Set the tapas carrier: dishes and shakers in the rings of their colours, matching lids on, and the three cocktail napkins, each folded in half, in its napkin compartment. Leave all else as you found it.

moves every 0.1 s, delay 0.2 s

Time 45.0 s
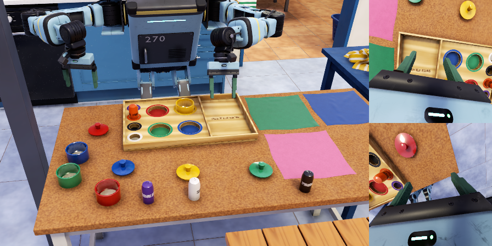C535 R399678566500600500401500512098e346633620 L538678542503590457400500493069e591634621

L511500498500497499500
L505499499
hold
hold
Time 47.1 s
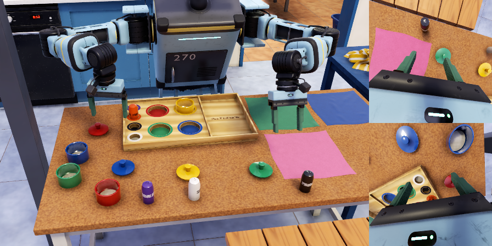C535 R435678512500600500401500512098e382633567 L582677487506591459401500486069e628633570

hold
hold
hold
hold
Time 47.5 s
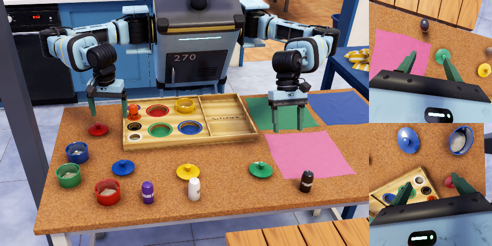C535 R434678513500600500401500512098e381633567 L581677488506591458401500486069e628633570

hold
R497501499
R493503497500501500503
R487506495500503500500
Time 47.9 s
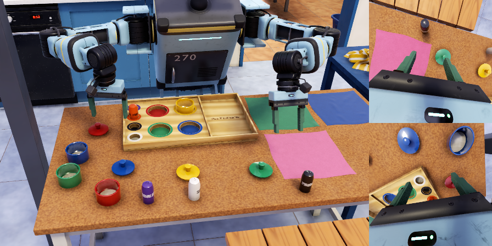C535 R434678513500600500401500512098e381633567 L582677488506591458401500486069e628633570

R481509493500504500500
R474512490500504500500
R468513487500505500500
R465514486500506500500
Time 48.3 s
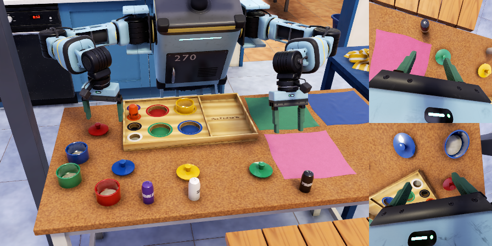C535 R427681510500600500401500516101e379635570 L582677488506591458401500486069e628633570

R466516486500506500500
R468520487500507500500
R472524488500506500500
R480530492
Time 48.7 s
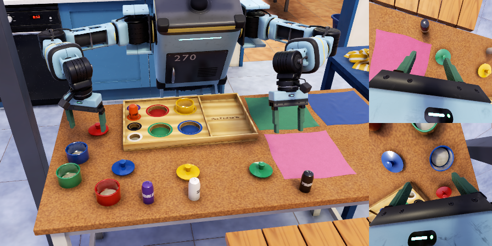C535 R410689504501600500404500526101e378638572 L582677488506591458401500486069e628633570

R488535495500501501497
R494532498e501503498
R499525499499500500500e501502498
R501516499
